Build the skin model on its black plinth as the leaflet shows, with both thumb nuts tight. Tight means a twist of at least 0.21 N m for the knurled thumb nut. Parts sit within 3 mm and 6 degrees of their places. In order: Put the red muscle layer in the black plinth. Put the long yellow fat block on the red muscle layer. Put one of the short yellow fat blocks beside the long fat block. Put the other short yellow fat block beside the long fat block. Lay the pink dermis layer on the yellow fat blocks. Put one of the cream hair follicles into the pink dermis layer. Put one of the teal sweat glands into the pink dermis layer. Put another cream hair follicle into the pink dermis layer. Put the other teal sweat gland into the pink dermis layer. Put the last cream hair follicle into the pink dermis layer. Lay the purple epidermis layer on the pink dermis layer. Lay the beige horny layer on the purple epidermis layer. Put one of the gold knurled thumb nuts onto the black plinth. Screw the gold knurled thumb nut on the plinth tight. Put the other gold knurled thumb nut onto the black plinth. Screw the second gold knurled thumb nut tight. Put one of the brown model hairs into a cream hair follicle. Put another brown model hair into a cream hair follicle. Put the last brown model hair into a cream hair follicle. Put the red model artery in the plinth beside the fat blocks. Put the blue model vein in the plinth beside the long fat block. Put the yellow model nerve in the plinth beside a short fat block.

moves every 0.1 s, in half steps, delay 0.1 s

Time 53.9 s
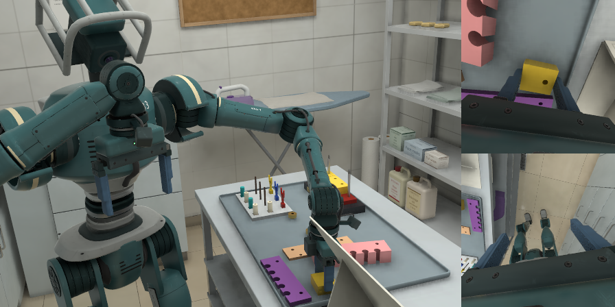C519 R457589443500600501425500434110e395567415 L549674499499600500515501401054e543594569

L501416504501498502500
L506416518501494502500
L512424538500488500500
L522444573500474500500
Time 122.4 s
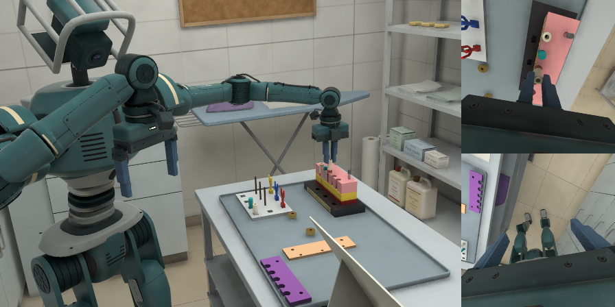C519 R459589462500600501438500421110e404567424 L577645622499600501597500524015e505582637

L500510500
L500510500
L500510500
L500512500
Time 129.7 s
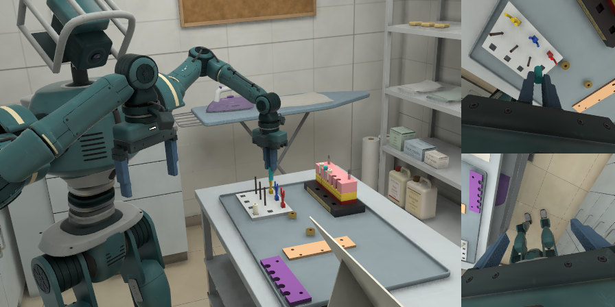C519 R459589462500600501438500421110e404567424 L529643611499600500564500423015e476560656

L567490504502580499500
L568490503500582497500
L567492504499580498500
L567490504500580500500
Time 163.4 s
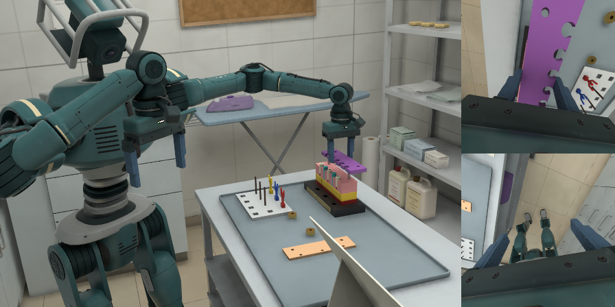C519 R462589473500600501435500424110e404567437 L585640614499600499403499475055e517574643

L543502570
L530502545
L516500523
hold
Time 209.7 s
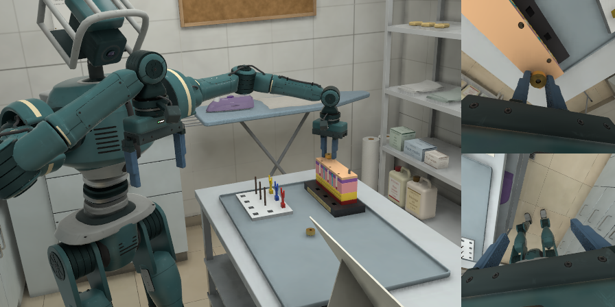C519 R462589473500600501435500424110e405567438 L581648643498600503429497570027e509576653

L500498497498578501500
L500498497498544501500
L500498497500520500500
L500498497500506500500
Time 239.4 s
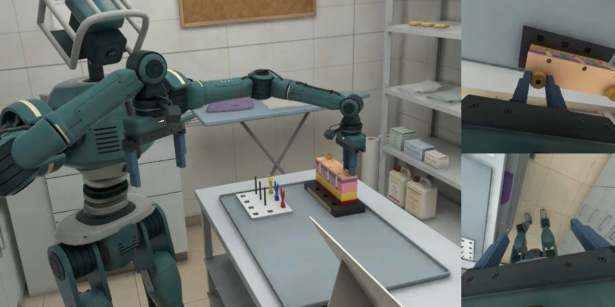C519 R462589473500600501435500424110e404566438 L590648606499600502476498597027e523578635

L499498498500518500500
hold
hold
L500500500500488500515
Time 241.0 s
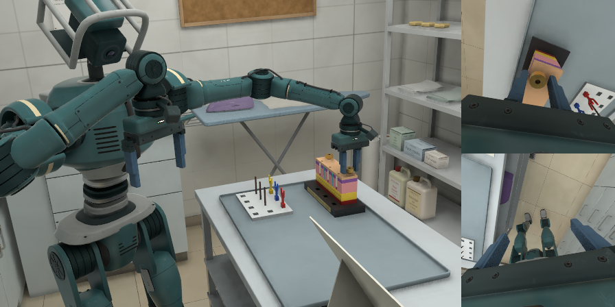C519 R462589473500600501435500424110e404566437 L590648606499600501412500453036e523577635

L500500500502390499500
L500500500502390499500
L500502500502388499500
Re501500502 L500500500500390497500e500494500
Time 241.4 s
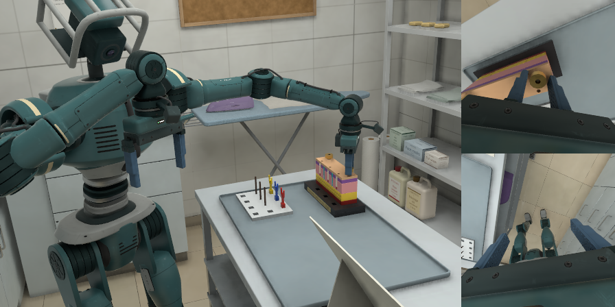C519 R462589473500600501435500424110e404566437 L590648606499600502475502403036e523577635

L500500500500388497500
L500498500500388497500
L498500501500388500500
L500500500500388500500
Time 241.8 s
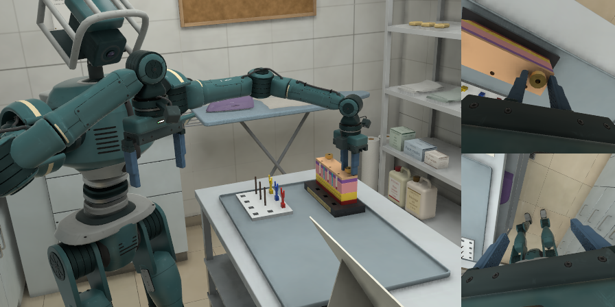C519 R462589473500600501435500424110e404566437 L590648606499600502555502417036e523577635

L500500500502390499500e503498498
L500500500502388499500
L500500500500388497500
L500502500502388499500e500496500
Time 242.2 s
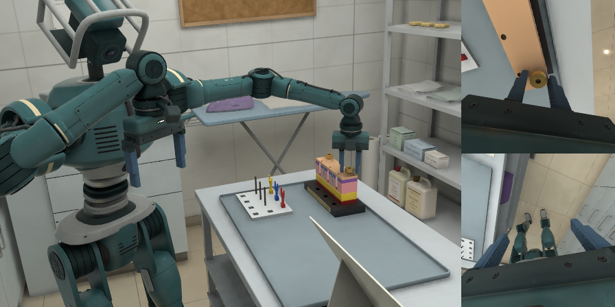C519 R462589473500600501435500424110e404566437 L590648606499600502599502485036e523577634

Re503506500 L500500500502396499500
L500498500502424499500
L498500501502458499488
L500500500499492498500
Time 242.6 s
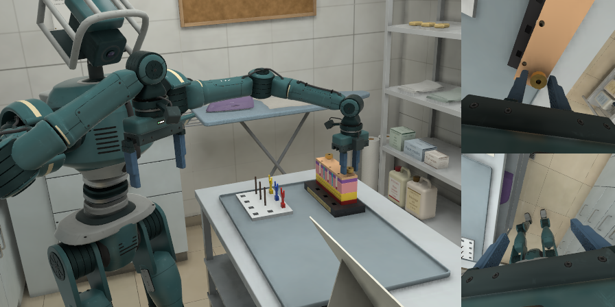C519 R462589473500600501435500424110e404567437 L589648606498600503587500548036e523577634

L500502500500522500500
L500500500500558503500e502496499
L500500500500588503500
L500500500498602501496
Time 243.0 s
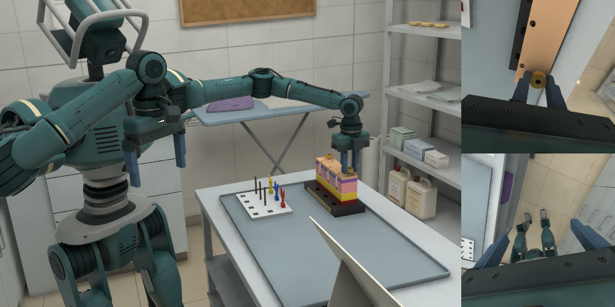C519 R462589473500600501435500424110e404566437 L590648606498600503597501523027e523576634

L500500500498602501500
L500500500500604503500
L500500500500604503500e500496500
L500500500500602503500
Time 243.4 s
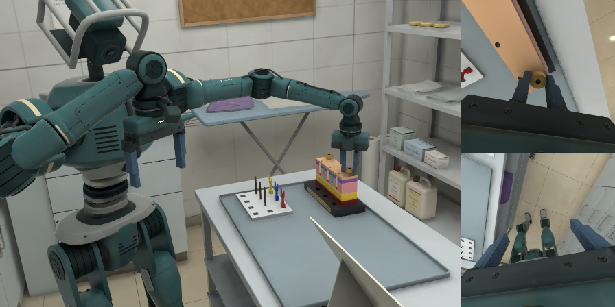C519 R462589473500600501435500424110e404566437 L590648606499600502586502449027e523577635

L500500500500602503500
L500500500498604501500
L500500500498602501500
L500500500500604503500e500496500
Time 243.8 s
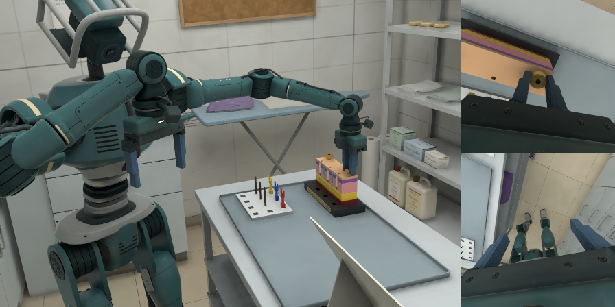C519 R462589473500600501435500424110e404566437 L590648606499600502526502404027e523577635

L500500500500604503500
L500500500498602501500
L500500500498604501500
L500500500498602501500
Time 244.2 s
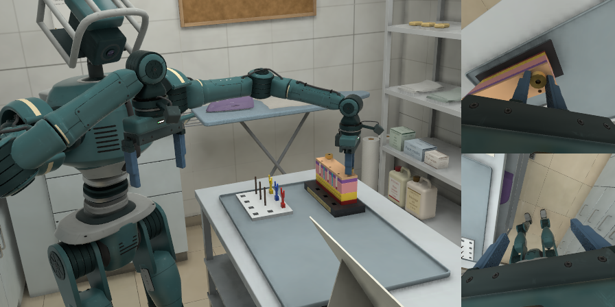C519 R462589473500600501435500424110e404566437 L590648606499600502451501413027e523577635

L500500500498604501500
L499500498500602503500e502496499
L499500498500604503500
L499500498500602503500
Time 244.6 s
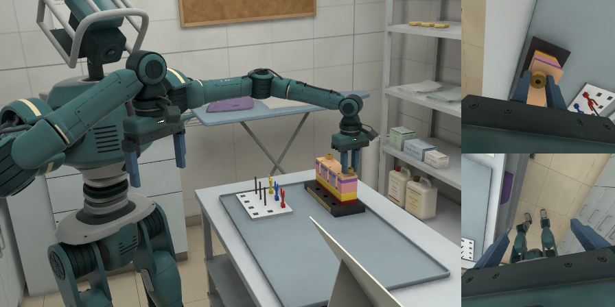C519 R462589473500600501435500424110e404566437 L590648606499600502404499472027e523577635

L500500500498602501500
L500500500500604503500
L500500500500602503500e502496499
L499500498500602503500
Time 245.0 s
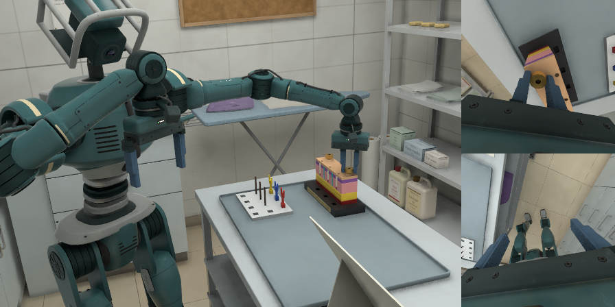C519 R462589473500600501435500424110e404566437 L590648606499600502408498538027e523578635

L499500498500604503500
L500500500498604501500
L500500500498598501500
L500500500498572501500
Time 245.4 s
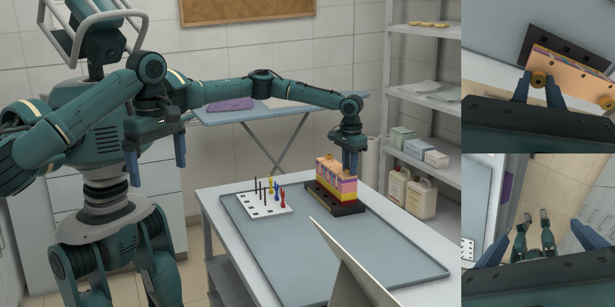C519 R462589473500600501435500424110e404566437 L590648606498600502469498595027e523578635

L500500500500542500500
L499500498500520500500
Le500494500
hold
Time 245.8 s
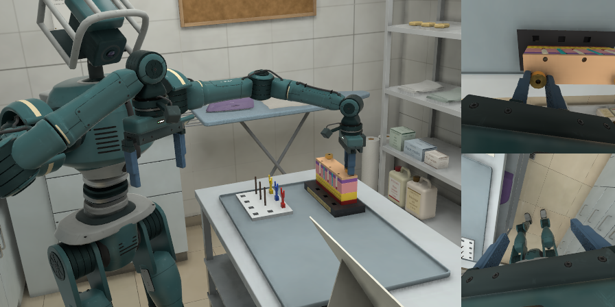C519 R462589473500600501435500424110e404566437 L590648606499600502497498600027e523578635

hold
L500500500500488500515
L500500500500470500509
L500500500500436500500
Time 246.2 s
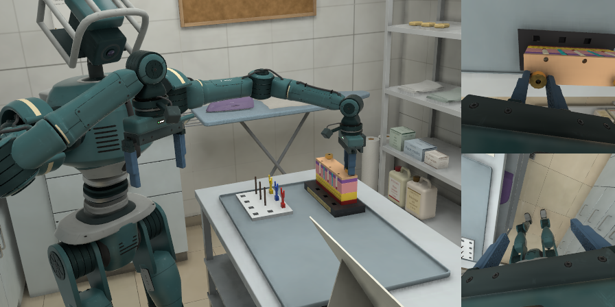C519 R462589473500600501435500424110e404566437 L590648606498600502491498600034e523577635

L500500500502406499500
L500500500502390499500
Re501500502 L498500501502388499500e500494500
L498500501502388499500
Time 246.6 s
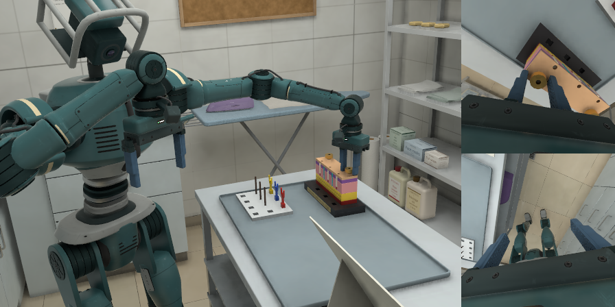C519 R462589473500600501435500424110e404566437 L590648606498600502437498578036e523578635

L500498500502388499500
L500500500502390499500
L500500500502388499500
L500500500502388499500e501494502
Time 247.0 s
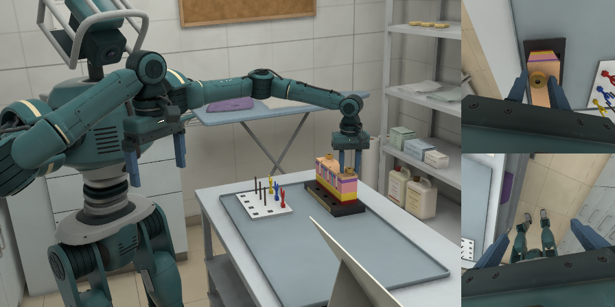C519 R462589473500600501435500424110e404566438 L589648606498600502400498505036e523577635

L500500500502388499500
L502500499500390497500
L500502500502390499500
L500500500500390500500
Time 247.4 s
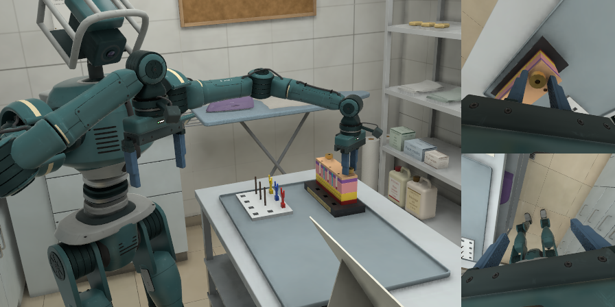C519 R462589473500600501435500424110e404566437 L590648606499600502437501422036e523577635

L500500500500390497500e500496503
L500500503502388499500
L500500500502388499500
L500500500502390499500
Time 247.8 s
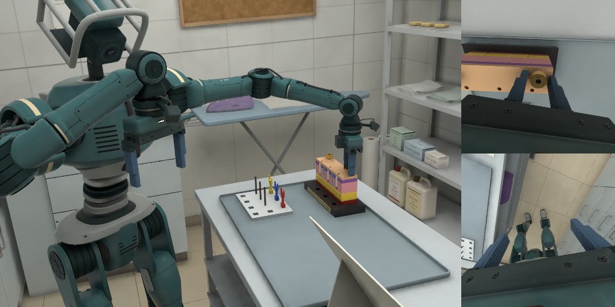C519 R462589473500600501435500424110e404566437 L590648606499600502516502401036e523577635

Re501500502 L500500500500390497500e500494500
L500500500500388497500
L500498500500388497500
L500500500502390499500
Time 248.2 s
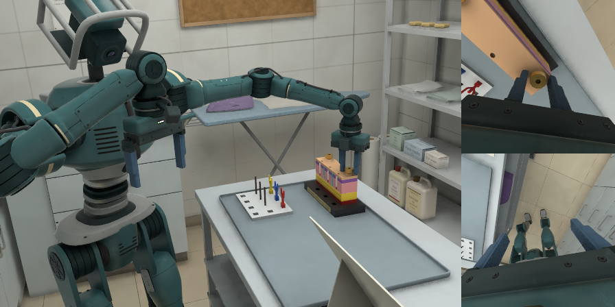C519 R462589473500600501435500424110e404566438 L590648606499600502584502445036e523576635

L500500500500388500500
L500500500500388500500
L500500500502396499500e503496500
L500500500502424499500
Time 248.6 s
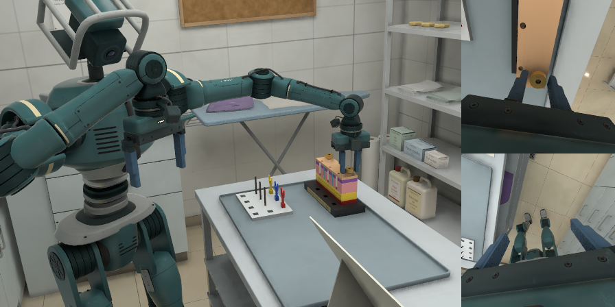C519 R462589473500600501435500424110e404566438 L590648606498600502597501525036e523577634

L500500500502458499488
L500502500500492500500
L500502500500522500500
L500500500498562501500
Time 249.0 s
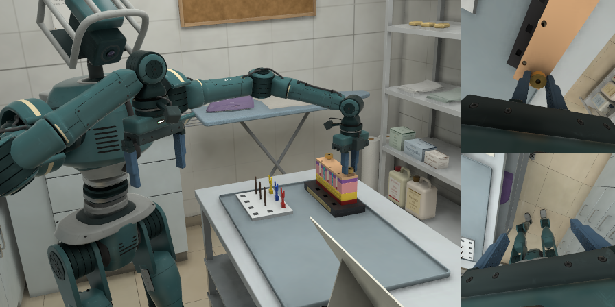C519 R462589473500600501435500424110e404566437 L590648606498600502587500549027e524576634

L500500500498594501500
L500500500498608501500e500498503
L500500500498612501500
L500500500498612501500
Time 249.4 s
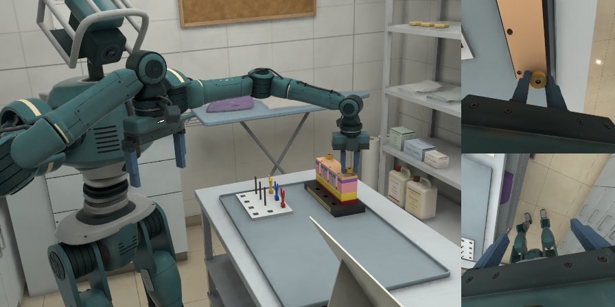C519 R462589473500600501435500424110e404566437 L590648606499600502598501480027e523577635

L500500500500612503500
L500500500500610503500e500498500
L500500500498610501500
L500500500498612501500
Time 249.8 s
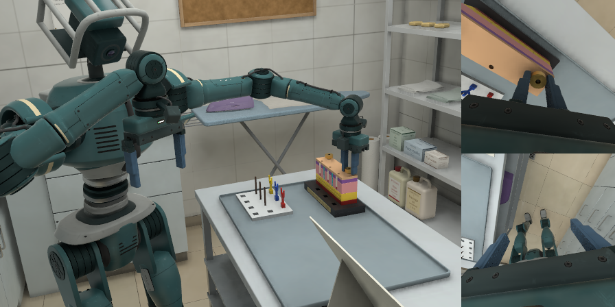C519 R462589473500600501435500424110e404566437 L590648606499600502551502414027e523577635

L500500500498612501500
Re500502500 L500500500498612501500e502496499
L500500500498610501500
L499500498498612501500
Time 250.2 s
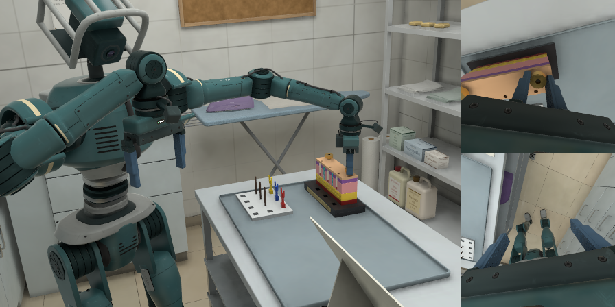C519 R462589473500600501435500424110e404566437 L590648606499600501470501405027e523577635

L499500498498610501500
L499500498500612503500
L500500500500610503500
L500500500498612501500e500496500
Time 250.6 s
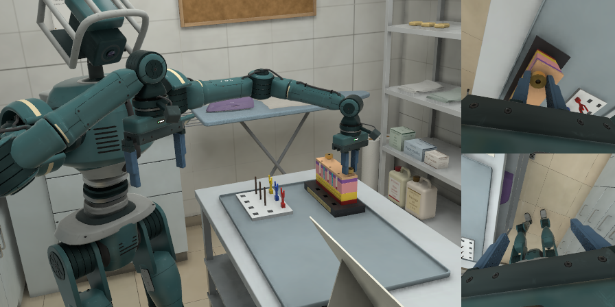C519 R462589473500600501435500424110e404566437 L590648606498600502409499458027e523577635

L500500500498612501500
L500500500498612501500
L499500498498612501500
L500500500498612501500
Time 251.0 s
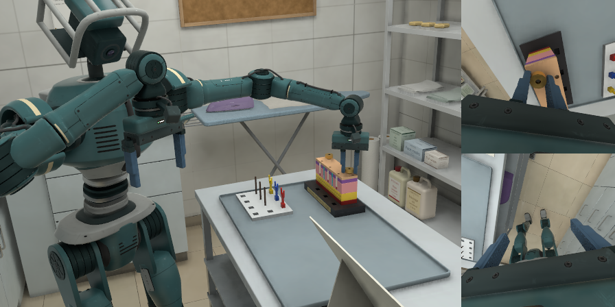C519 R462589473500600501435500424110e404566437 L590648606498600501408498539027e523577634

L500500500500612503500e502496499
L500500500500610503500
L500500500498606501500
L500500500500578500500
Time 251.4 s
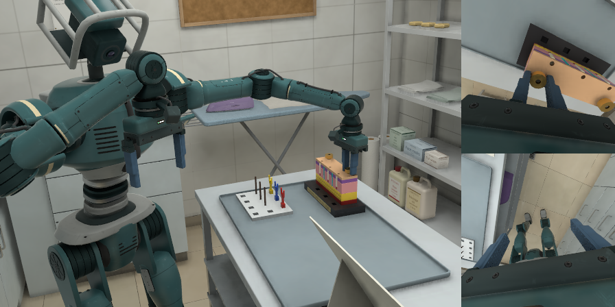C519 R462589473500600501435500424110e404566437 L590649606498600502467497594027e523577634

L500500500500544500500
L500498500500520500500
hold
hold
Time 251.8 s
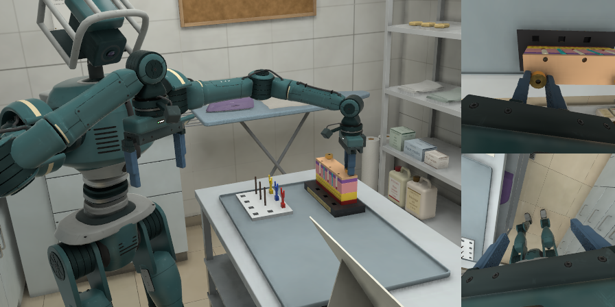C519 R462589473500600501435500424110e404566437 L590649606498600502497498600027e523578634

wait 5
L500498500500488500515
L500498500500470500509
L498500501502436499500
L498500501502406499500e500494503
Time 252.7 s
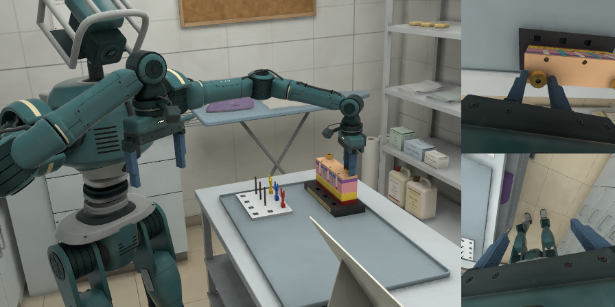C519 R462589473500600501435500424110e404566437 L590648606498600502486498599041e523578634

L500500500502394499500
L502500499502390499500
L500502500502386499500
L500500500503388498500
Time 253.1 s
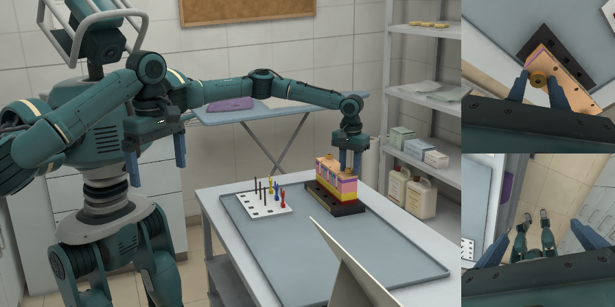C519 R462589473500600501435500424110e404566437 L590648606498600502422497562036e523577634

L498500501503388498500e501496502
L499500498502388499500
L500498500502388499500
L500500500502388499500
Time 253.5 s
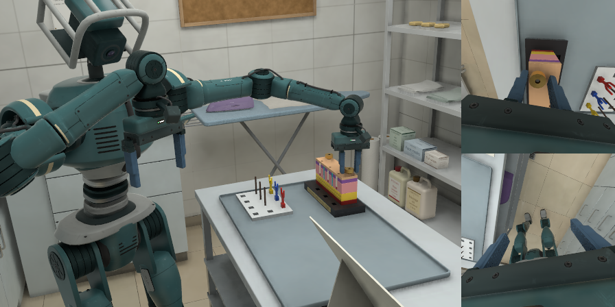C519 R462589473500600501435500424110e404566437 L590648606498600502401499484036e523577634

L500500500500388497500e500496503
L500500500502390499500
L500500500502390499500
L500502500502388499500
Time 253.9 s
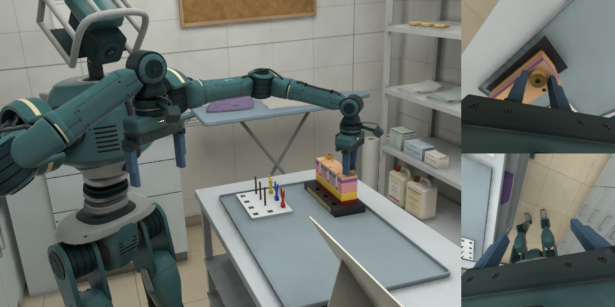C519 R462589473500600501435500424110e404566437 L590648606498600502446501416036e523577634

L500500500502388499500e500496503
L498500501502388499500
L500498500503390498500
L500500500503388498500
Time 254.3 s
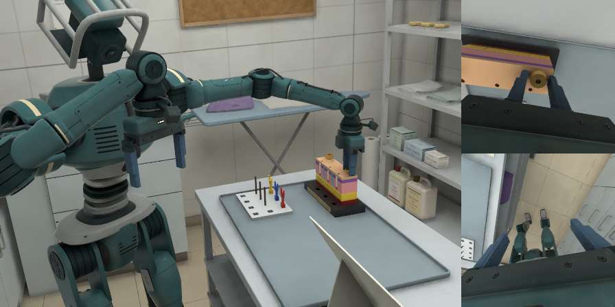C519 R462589473500600501435500424110e404566437 L589648606498600502526502403036e523577634

Re500502500 L502500499500388497500e500494500
L500500500500390497500
L500498500502388499500
L498500501502390499500
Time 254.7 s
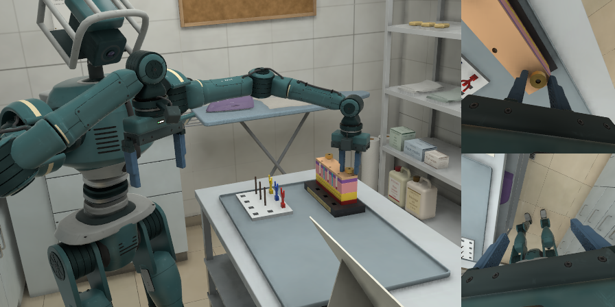C519 R462589473500600501435500424110e404566437 L590648606498600502589502455036e523576634

L500500500502390499500
L500500500502394499500
L500500500502422499500e502494499
Re503504500 L500502500502458499488
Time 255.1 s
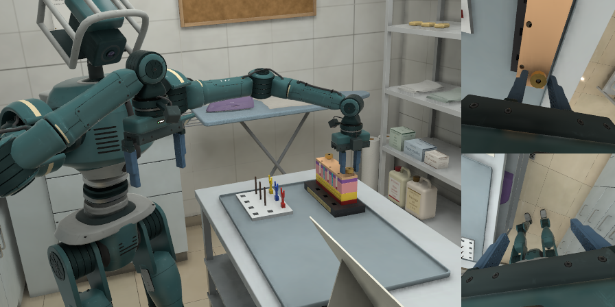C519 R462589473500600501435500424110e404566437 L589648606498600502594501534036e523577634

L500502500500492500500
L500500500500522500500
L499500498498562501500e501496502
L499500498498592501500
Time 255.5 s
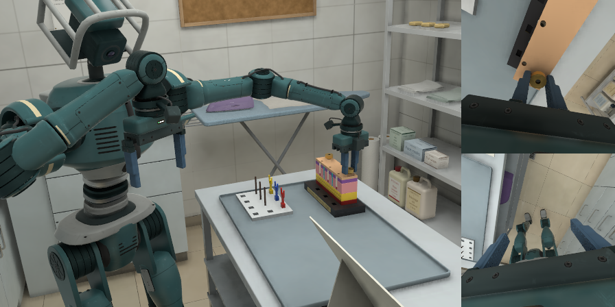C519 R462589473500600501435500424110e404567437 L590648606498600502590501545027e523577634

L499500498498604501496
L499500498497610502500
L499498498498608504500e502498499
L497498500500606503500
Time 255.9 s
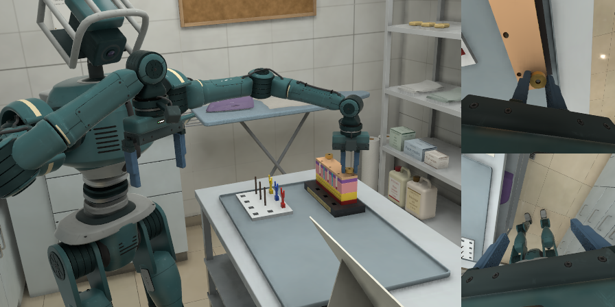C519 R462589473500600501435500424110e404566437 L590649606499600502596502472027e523577635

L499498498500608503500
L497498500500608503500
L497498500500608503500
L497498500498608504500e502496499
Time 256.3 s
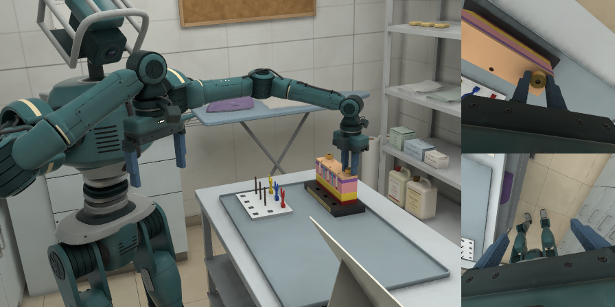C519 R462589473500600501435500424110e404566437 L590649606499600502547503412027e523577634

L497498500498608504500
L497498500498608501500
L498498501498608501500
L498498501500608503500
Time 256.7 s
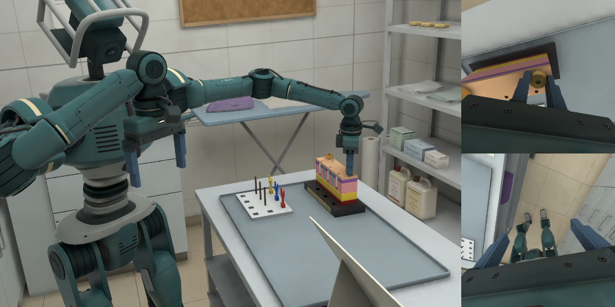C519 R462589473500600501435500424110e404566437 L590649606498600502478502403027e523577635

Re501500502 L498498501500608503500e502496496
L498498501500608503500
L498498501498608504500
L498498501498602504490
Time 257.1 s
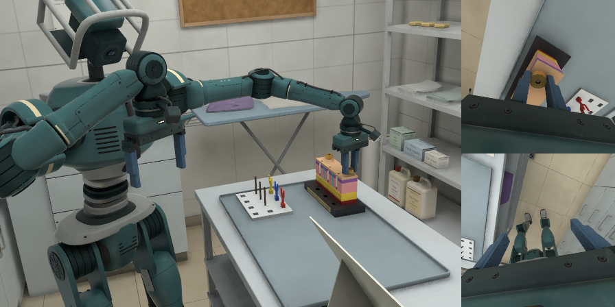C519 R462589473500600501435500424110e404566438 L590649606499600502414500450027e523577634

L498498501498580501500
L498498501498554501500
L498498501498544501500
L498498501501540502500
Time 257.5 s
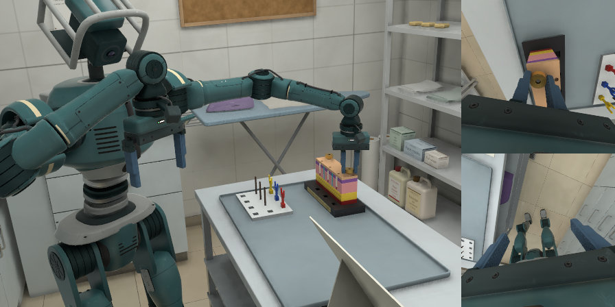C519 R462589473500600501435500424110e404566438 L590649606499600502402498518026e523578635

L498498501501540502500
L498498501500542503500e503494498
L498498501500540503500
L498498501501540502500
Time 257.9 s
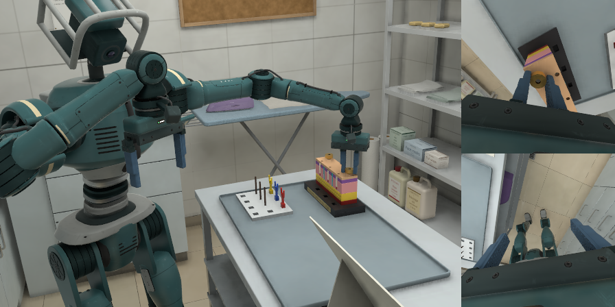C519 R462589473500600501435500424110e404566438 L590649606499600502410498544026e523577635

L498498501501542502500
L498498501501540502500
L498498501501530502500
L500500500500496500500
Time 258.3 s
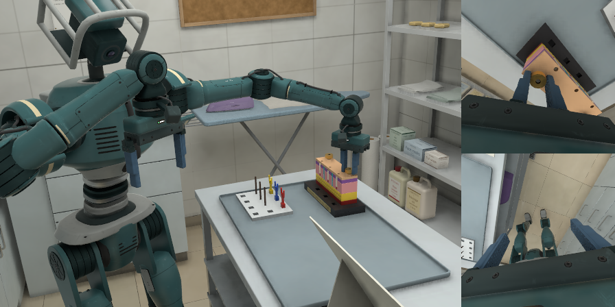C519 R462589473500600501435500424110e404566438 L590649606499600502430498571026e523577635

hold
hold
hold
hold
L500500500500510500500
